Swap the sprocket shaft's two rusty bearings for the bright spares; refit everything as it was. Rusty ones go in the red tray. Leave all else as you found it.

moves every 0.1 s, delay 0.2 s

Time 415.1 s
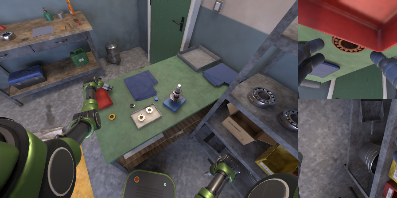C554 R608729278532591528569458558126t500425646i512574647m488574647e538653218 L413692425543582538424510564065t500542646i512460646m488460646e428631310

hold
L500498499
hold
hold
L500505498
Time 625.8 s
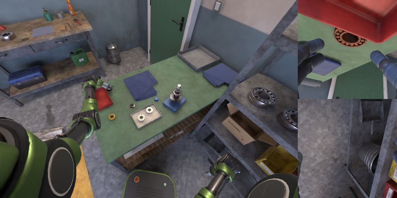C554 R608729278532591528569458558126t500425646i512574647m488574647e538653218 L412692425544582537424511564065t500542645i512460646m488460646e427631311

L501514499
L501513499
L501510499
hold
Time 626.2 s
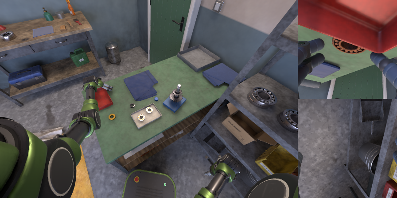C554 R608729278532591528569458558126t500425646i512574647m488574647e538653218 L412696425543582538424511564065t500542645i512460646m488460646e427630312

L500502499
L500500499
hold
hold
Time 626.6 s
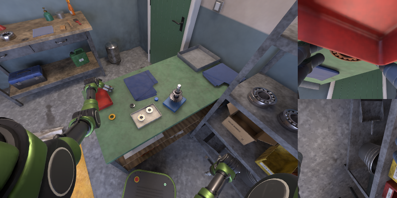C554 R608729278532591528569458558126t500425646i512574647m488574647e538653218 L413699425543582538424511564065t500542645i512460646m488460646e427630312

L500492499
L500485499
L500479499
L501479498
L501485498
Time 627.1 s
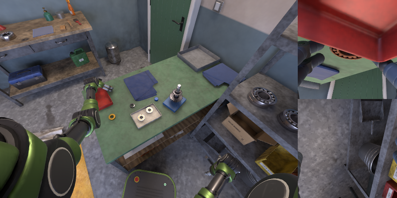C554 R608729278532591528569458558126t500425646i512574647m488574647e538653217 L412695425543582538424511564065t500542645i512460646m488460646e427630311

hold
hold
hold
L500504500
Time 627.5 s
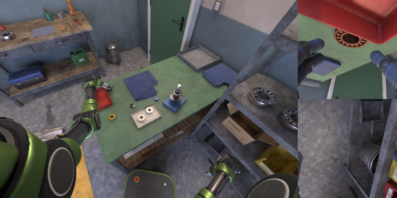C554 R608729278532591528569458558126t500425646i512574647m488574647e538653218 L412692425543582538424511564065t500542645i512460646m488460646e428631311

L500509499
L501513499
L501514499
L501513499
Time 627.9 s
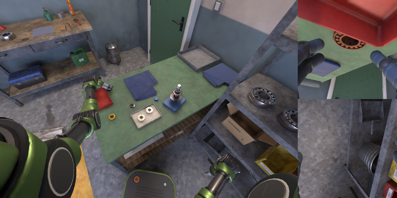C554 R608729278532591528569458558126t500425646i512574647m488574647e538653218 L412695425543582538424511564065t500542645i512460646m488460646e427631311

L500510499
L500506499
hold
hold
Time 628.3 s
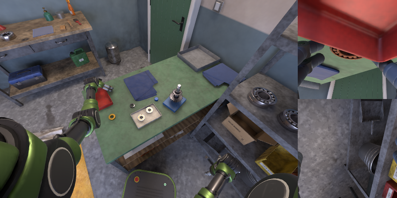C554 R608729278532591528569458558126t500425646i512574647m488574647e538653218 L412699425543582538424511564065t500542645i512460646m488460646e427629312

hold
L501492499
L501485499
L501479499
L501480498
